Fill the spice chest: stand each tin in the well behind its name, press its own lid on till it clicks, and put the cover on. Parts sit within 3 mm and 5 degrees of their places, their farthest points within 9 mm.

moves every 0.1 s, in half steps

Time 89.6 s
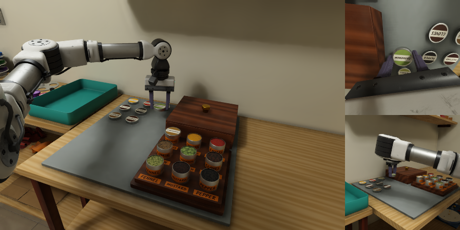C528 R491595434500600500400500503051e408540399

R530454407
R532472401
R534482397
R534490397
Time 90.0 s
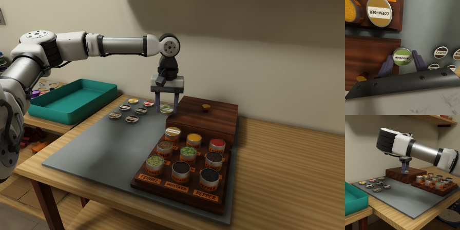C528 R498589415500600500400500503051e410534398

R534496397500500500500
R534500395
R534502395
R532502397
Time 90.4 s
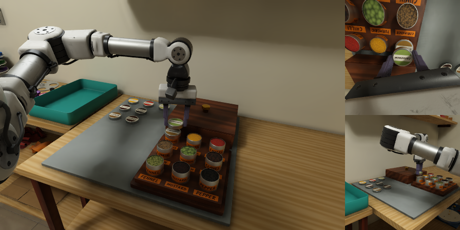C528 R507589390500600501400500503051e416531398

R532504397
R532508401
R530512411
R522514434
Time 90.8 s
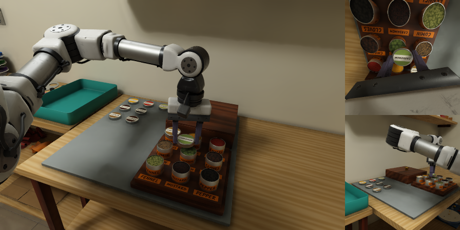C528 R514591369500600501400500503051e427530398

R513516460
R506510484
R502504496
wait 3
R502502500
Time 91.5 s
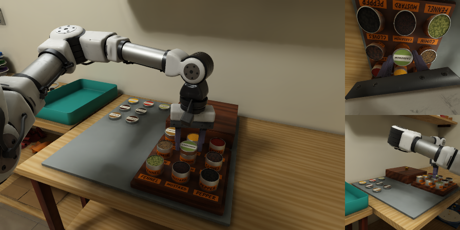C528 R515593366500600500400500503051e431530398

R502506500
R502510500
R500512500
R500512500
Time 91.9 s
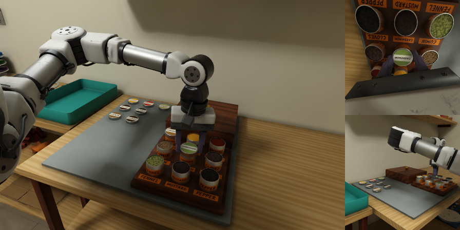C528 R516594366500600500400500503051e431531398

R500510500
R500506500
hold
hold
R500510502
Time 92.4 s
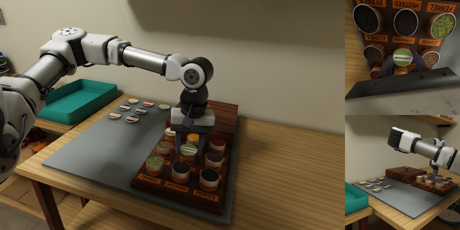C528 R516596366501600500400501503051e431532398

R500514502
R500520502
R500526502
hold
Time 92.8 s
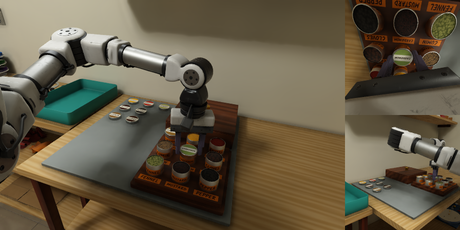C528 R515596366501600500400501503051e431532399

hold
R500514500
R500504500500500502513
R500502500
hold
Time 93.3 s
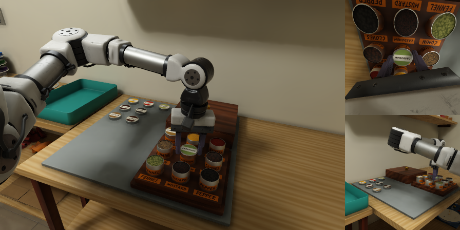C528 R516596366500600500400500503051e432532398

hold
hold
hold
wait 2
R498480504
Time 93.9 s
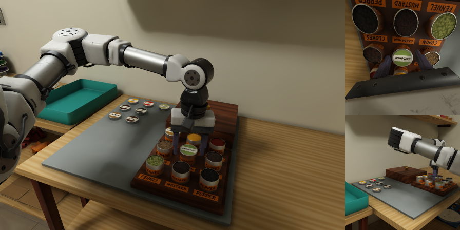C528 R515596366500600500400500503064e432532398

R494462510
R477456527500502500500
R461462549500506500500
R446478569500510500500
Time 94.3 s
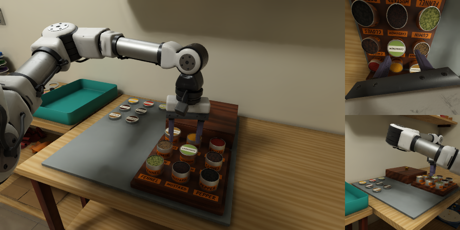C528 R511588372500600500400500505064e424529398

R438492579500510500500
R436500583500510500500
R436502583500510500500
R436502583500508500500
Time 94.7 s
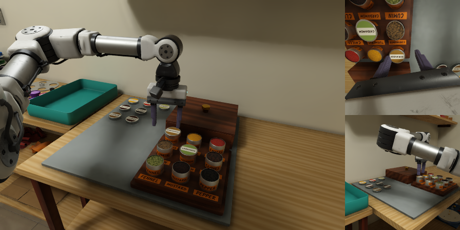C528 R497587389501600500401501513064e407532397

R436500583500508500500
R436502583500510500500
R436504581500510500500
R436510581500508502500
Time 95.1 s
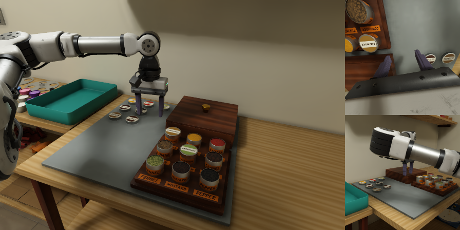C528 R482587407501600500402501520064e393536394

R436516581502508502500
R438524579502508500500
R442534575500508500500
R453550563500510500500
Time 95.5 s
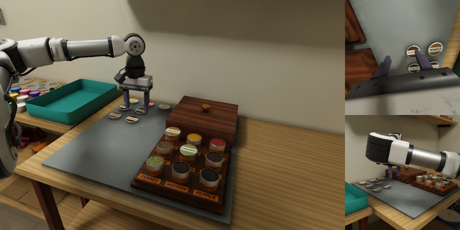C528 R469592424500600500403501526064e384541392

R463560549502510500500
R477552529502508500500
R492538512500508500500
R498520502
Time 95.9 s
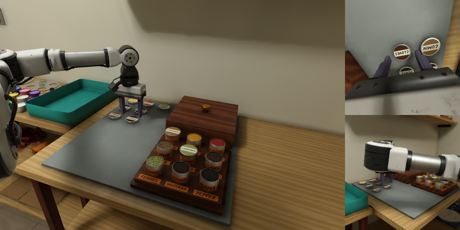C528 R463603431500600500405501532064e382547391

hold
hold
hold
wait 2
R502498498
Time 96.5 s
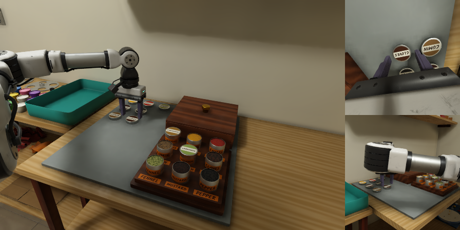C528 R463604431500600500406500533064e382547391

hold
hold
hold
R502514500
R502526498
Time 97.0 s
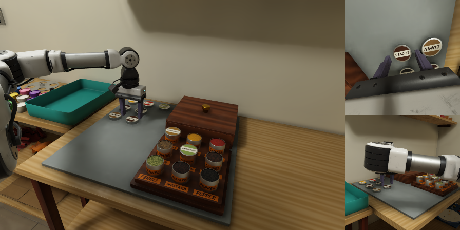C528 R463605431500600500406500533064e382548392

R502526498
R500520498
R500512500
R500504500
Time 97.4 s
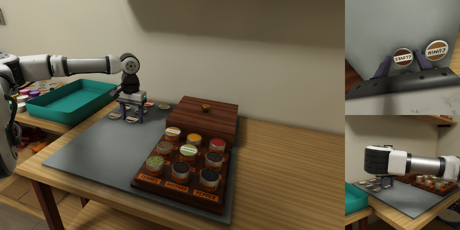C528 R463609430500600500406500533064e382550392

hold
R500500500500500500470
hold
hold
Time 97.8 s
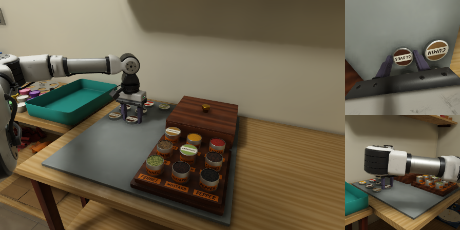C528 R463609430500600500406500533056e382550392

hold
hold
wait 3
R504478496
R510456488
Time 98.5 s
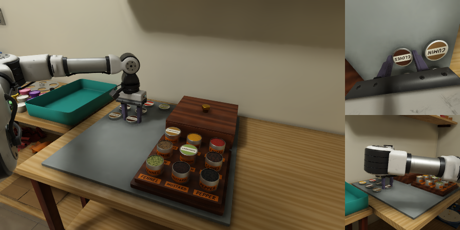C528 R464609430500600500406500533052e382549392

R529438469
R549434449
R566446431
R572462424
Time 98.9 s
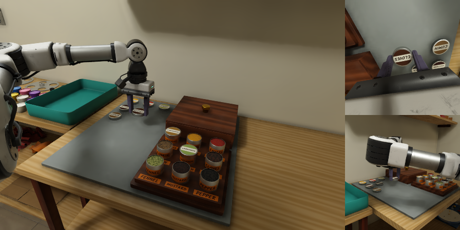C528 R474595420500600500406500533052e388542393

R576476420
R578484418500500500500
R578490418
R578494420
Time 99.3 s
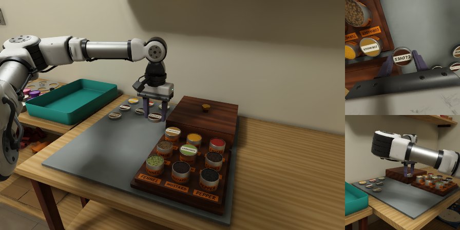C528 R489591405500600500406500533052e401537397

R578498420
R578500418
R578500418
R578500418
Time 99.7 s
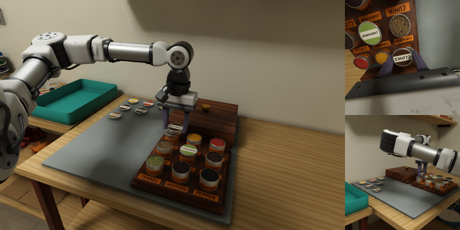C528 R508591385500600500406500533052e419535400

R578500418
R578500420
R576500422
R570502428
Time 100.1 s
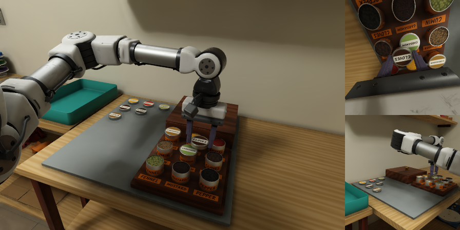C528 R523591370500600500405500533052e440533398

R551508447
R531512469
R514508486
hold
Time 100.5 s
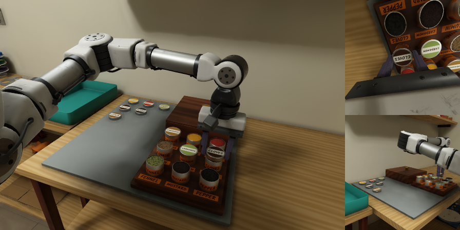C528 R533592360500600500405500533052e450534395

hold
hold
hold
R498502500
hold
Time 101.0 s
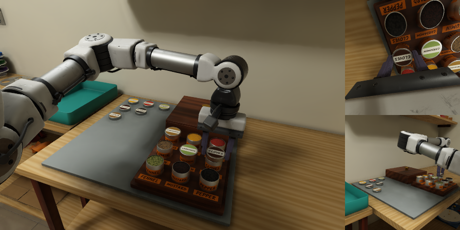C528 R533593360501600500406500533052e450534395

R500504502
R500508502
R500512502
R500512500
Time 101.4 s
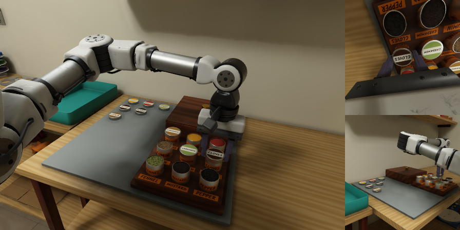C528 R533595360500600500406500533052e450535395

R500510500
R500508500
hold
R500502500
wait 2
R500506500
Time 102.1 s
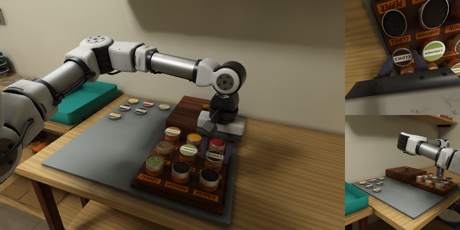C528 R533596360501600500406501533052e450535396

R500514500
R500520500
R500524500
R500524500
hold
